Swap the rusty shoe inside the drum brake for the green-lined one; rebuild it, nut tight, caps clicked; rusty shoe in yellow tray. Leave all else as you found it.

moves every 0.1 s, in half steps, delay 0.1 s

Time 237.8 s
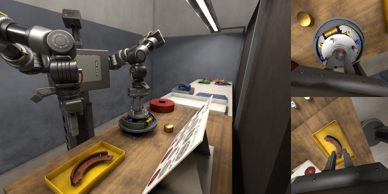C516 R436566361500600500433500574022e378477357 L489573442500600500400500493023e513470489

L498500501499616498500
L498500501499616498500e487484494
L498500501499616498500
L497500499501616497500e502504499
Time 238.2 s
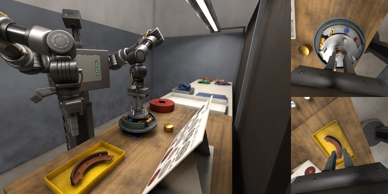C516 R436566361500600500433500574022e378477357 L489573442500600500427500568023e511468488

L497500499501616497500
L497500499500614500500
L498500501500608500500
L498500501500570500500
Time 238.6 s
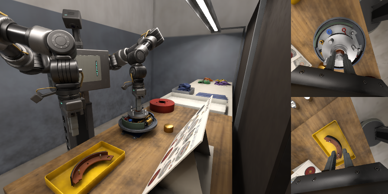C516 R436566361500600500433500574022e378477357 L489573442500600500493500600023e512468488

L498500501500530500500
hold
hold
L497500499500498500513
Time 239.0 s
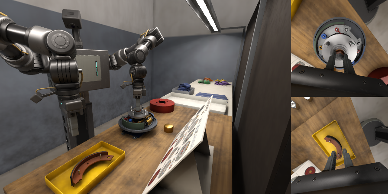C516 R436566361500600500433500574022e378477357 L489573442500600500500500600023e511468488

hold
hold
hold
L503500501500492500500
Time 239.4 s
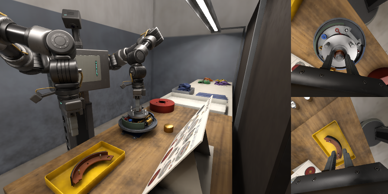C516 R436566361500600500433500574022e378477357 L489573442500600500499500600036e511468488

L501500502500456500500e501500502
L501500502500414500500
L500500500500390500500
L500500500500386500500
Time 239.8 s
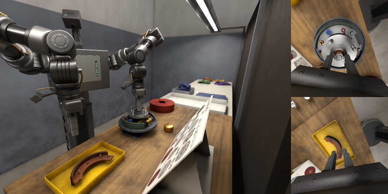C516 R436566361500600500433500574022e378477357 L489573442500600500443500582036e512470489

L500498500500384500500e507510503
L500500500500384500500
L500500500500386500500
L498500501500386500500e507510503
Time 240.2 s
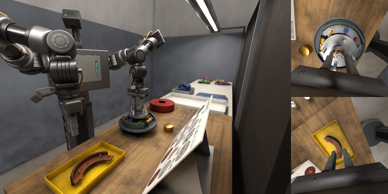C516 R436566361500600500433500574022e378477357 L489573442500600500401500517036e514473489

L500500500499384498500
L500500500499384498500
L498500501500386500500
L500500500498384501500e507510503
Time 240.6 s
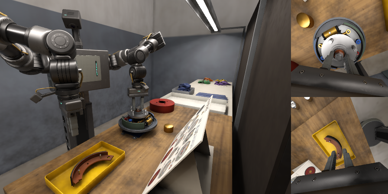C516 R436566361500600500433500574022e378477357 L489573442500600500420500440036e515475490

L500500500498384501500
L500500500500386500500
L498500501500386500500
L500500500500386500500e503508501
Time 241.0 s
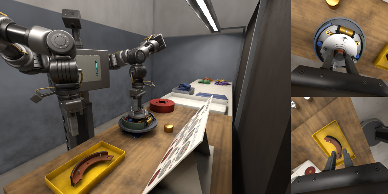C516 R436566361500600500433500574022e378477357 L489573442500600500487500401036e517478490

L501500502500384500500
L500500500500384500500
L500500500500384500500
L500500500500384500500e503506501
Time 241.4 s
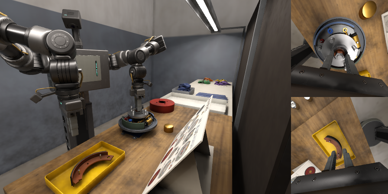C516 R436566361500600500433500574022e378477357 L489573442501600500563500422036e518480490

L500500500498384501500
L498500501498384501500
L498500501500384500500e503506501
L500500500500384500500e495488496
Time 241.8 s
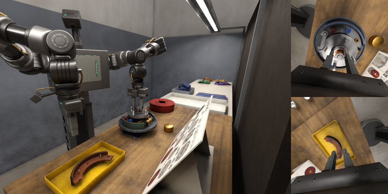C516 R436566361500600500433500574022e378477357 L489574442501600500600499492036e519482491

L500498500500386500500
L498498501500394500500e501500502
L500500500500430500500
hold
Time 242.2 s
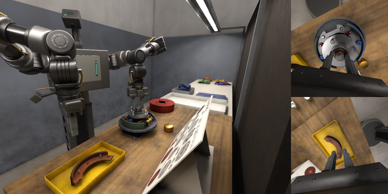C516 R436566361500600500433500574022e378477357 L489573442501600500587499549036e518481490

L500500500498494501500
L498500501498500501464
hold
hold
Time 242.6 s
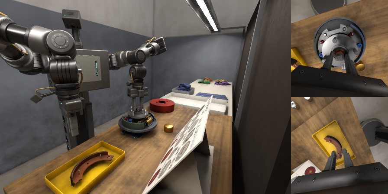C516 R436566361500600500433500574022e378477357 L489573442501600499586500551024e518481491

hold
L499500498500508500500
L499500498500544500500
L499500498500586500500e493486497
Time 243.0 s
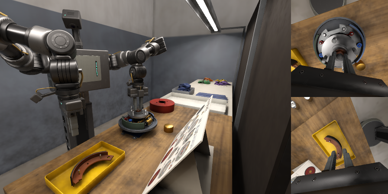C516 R436566361500600500433500574022e378477357 L489573442501600499591500541023e518481491

L499500498502610499500
L497500499502616499500
L497500499502616499500
L497500499502616499500e492486495
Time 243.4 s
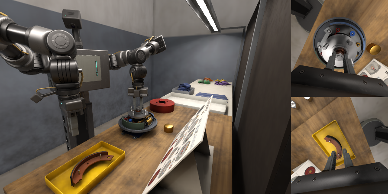C516 R436566361500600500433500574022e378477357 L489573442500600499590500456023e517479491

L497500499502616499500
L497500499502616499500
L497500499502616499500e491486494
L497500499502616499500
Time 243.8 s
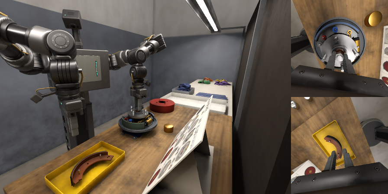C516 R436566361500600500433500574022e378477357 L489573442500600500540500408023e516476490

L497500499501616497500
L497500499499616498500e488484493
L497500499500616500500
L497500499500616500500
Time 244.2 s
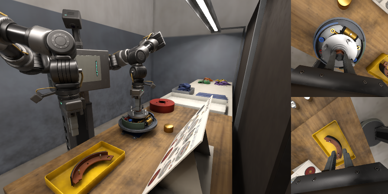C516 R436566361500600500433500574022e378477357 L489574442500600500461500408023e514473489

L497500499500616500500
L497500499500616500500e491486497
L498500501500616500500
L498500501500616500500
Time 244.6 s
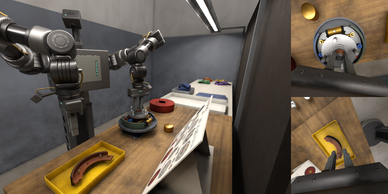C516 R436566361500600500433500574022e378477357 L489574442500600500407500464023e513471489

L498500501500616500500
L498500501499614498500e488484493
L498500501499616498500
L498500501499616498500e502504499
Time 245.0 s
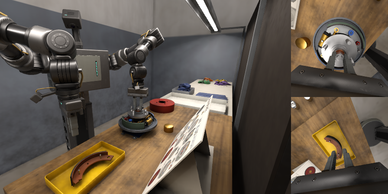C516 R436566361500600500433500574022e378477357 L489574442500600500410500543023e511468488

L498500501502616499500
L498500501500616500500
L498500501500614500500
L498500501499606498500
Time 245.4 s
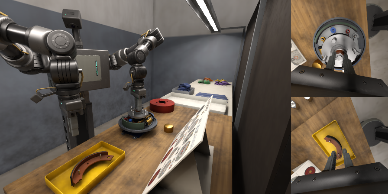C516 R436566361500600500433500574022e378477357 L489574442500600500468500595023e512469488

L498500501499572498500
Le500502500
L500500500500506500500
hold
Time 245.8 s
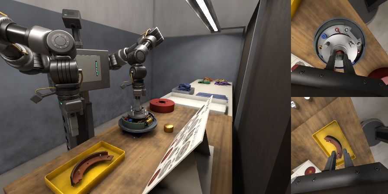C516 R436566361500600500433500574022e378477357 L489574442500600500500500600023e511468488

hold
hold
L500500500500498500513
hold
hold
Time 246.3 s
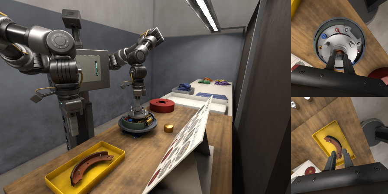C516 R436566361500600500433500574022e378477357 L489574442500600500499500600030e512468488

hold
hold
hold
L498500501500476500500
L498500501500434500500
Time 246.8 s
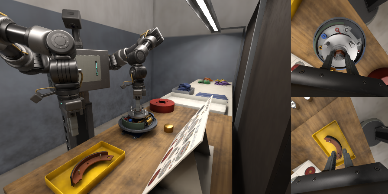C516 R436566361500600500433500574022e378477357 L489574442500600500494500600036e512469488

L500500500500400500500
L502500499500386500500
L500500500500386500500
L498500501500384500500e506508501
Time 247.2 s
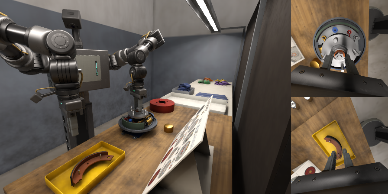C516 R436566361500600500433500574022e378477357 L489574442500600500422500562036e514472489

L498498501500384500500
L500500500500384500500
L500500500500384500500
L501500502500384500500e504508502
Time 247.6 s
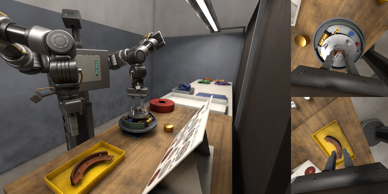C516 R436566361500600500433500574022e378477357 L489574442500600500401500487036e515474489

L500500500500384500500
L500500500500384500500
L500500500500384500500
L500500500500386500500
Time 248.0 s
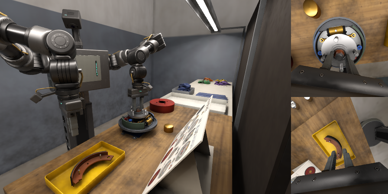C516 R436566361500600500433500574022e378477357 L489574442500600500433500426036e516477490

L500500500500384500500e503508501
L500500500500386500500
L498500501500384500500
L498500501500384500500
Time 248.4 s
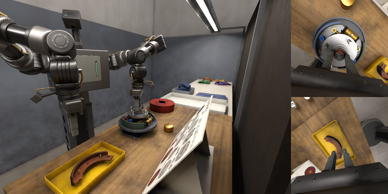C516 R436566361500600500433500574022e378477357 L489574442500600500518500402036e518479490

L500500500500386500500e506510501
L500500500500386500500
L500500500500386500500
L500500500500384500500e503506501
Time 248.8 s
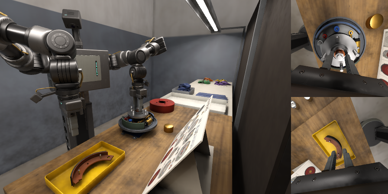C516 R436566361500600500433500574022e378477357 L489574442500600500577500436036e519482490

L500500500500384500500e494486499
L500498500500384500500
L498498501500384500500e500498500
L498500501498384501500
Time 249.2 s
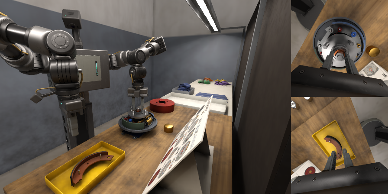C516 R436566361500600500433500574022e378477357 L489573442501600500598499522036e518481490

L500502500498410501500
L500500500500452500500
hold
L500500500500498500500
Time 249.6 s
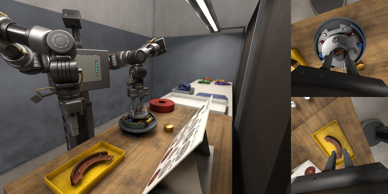C516 R436566361500600500433500574022e378477357 L489574442501600500586500551036e519482490

L500500500500500500464
hold
hold
hold
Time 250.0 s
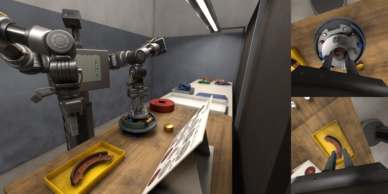C516 R436566361500600500433500574022e378477357 L489574442501600500586499551024e519482490

hold
hold
L497500499500524500500e498492501
L497500499500568500500
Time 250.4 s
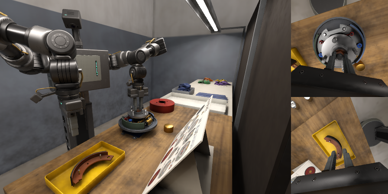C516 R436566361500600500433500574022e378477357 L489574442501600500591499541023e519482490

L497500499500604500500
L497500499500616500500e494486499
L497500499500616500500
L497500499500618500500
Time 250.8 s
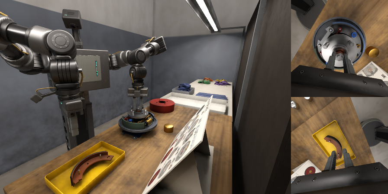C516 R436566361500600500433500574022e378477357 L489574442500600500597499474023e518479490

L497500499502620499500e493486497
L497500499502618499500
L497500499502616499500
L497500499502618499500e491484494
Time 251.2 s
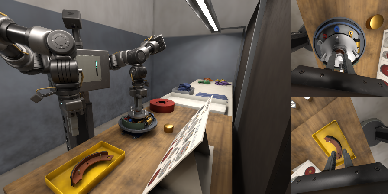C516 R436566361500600500433500574022e378477357 L489574442500600500547500412023e517477490

L497500499502620499500
L497500499500620500500
L497500499500618500500
L497500499500618500500e490484495
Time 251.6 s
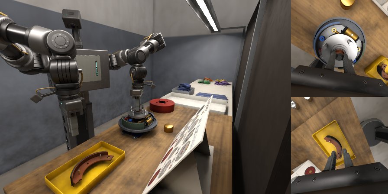C516 R436566361500600500433500574022e378477357 L489574442500600500458500409023e516475490

L497500499500618500500
L497500499500616500500
L497500499499616498500
L497500499499616498500e490484495
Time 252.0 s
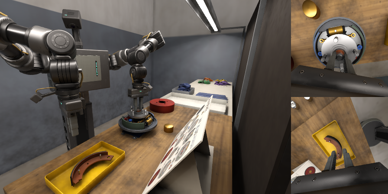C516 R436566361500600500433500574022e378477357 L489574442500600500405500469023e514472489

L497500499500618500500
L497500499500618500500
L497500499499618498500
L497500499499618498500e487484494
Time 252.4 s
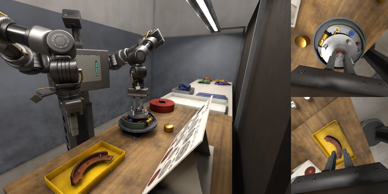C516 R436566361500600500433500574022e378477357 L489574442500600500408500539023e512470489

L497500499499618498500e496496498
L497500499499618498500
L497500499500618500500
L497500499500618500500
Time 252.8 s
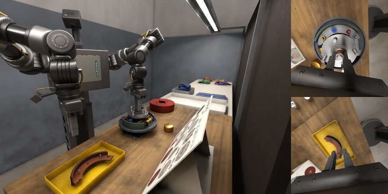C516 R436566361500600500433500574022e378477357 L489574442500600500464500593023e512469488

L497500499500620500500
L497500499500622500500
L498500501500596500500
L498500501499554498500
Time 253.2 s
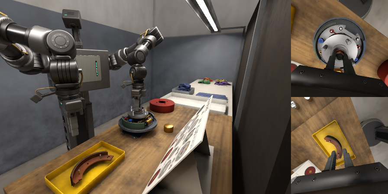C516 R436566361500600500433500574022e378477357 L489574442500600500538500592023e511467488

hold
hold
hold
L499500498500504500514
hold
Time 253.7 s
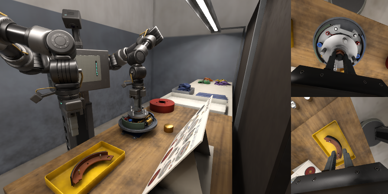C516 R436566361500600500433500574022e378477357 L489574442501600499545500589024e510467488

hold
hold
L501488502
L501468502
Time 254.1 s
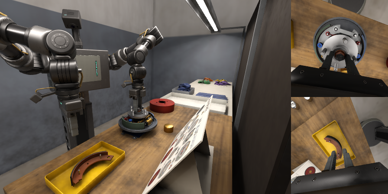C516 R436566361500600500433500574022e378477357 L489573442501600500546500589038e510467488

L503446505500498500500
L508426512501496502500
L526430529500486500500
L550452551500476500500e513468575
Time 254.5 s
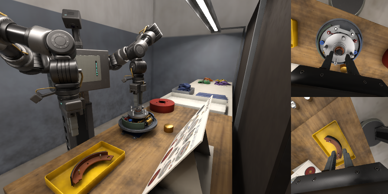C516 R436566361500600500433500574022e378477357 L491561444500600499543501590038e509459496

L569480570500466500500e535500587
L579496578501462502500e549528595
L580506580501462502500e556548597
L581510581502462499500e545544595
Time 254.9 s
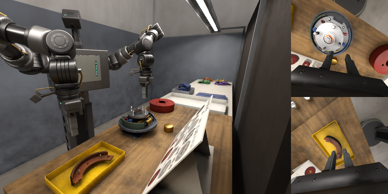C516 R436566361500600500433500574022e378477357 L504558457500600499522501597038e518462514

L577508579502462499500e530532590
L577508579502462499500e519524588
L577506579500462500500e512522585
L579508578499462498500
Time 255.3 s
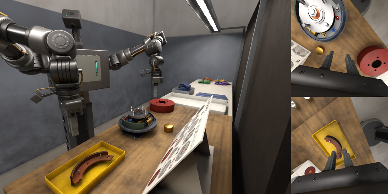C516 R436566361500600500433500574022e378477357 L522560475500600499493500600038e523468533

L578508581502462499500
L577508579502462499500
L575506576500464500500
L568508568500466500500
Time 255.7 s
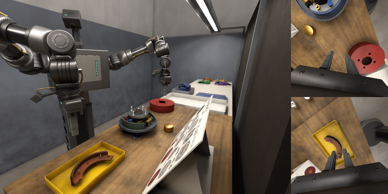C516 R436566361500600500433500574022e378477357 L538562491500600499467500594038e524474548

L552512552502474499500e498514534
L532520532502484499500e501510516
L516520514
hold
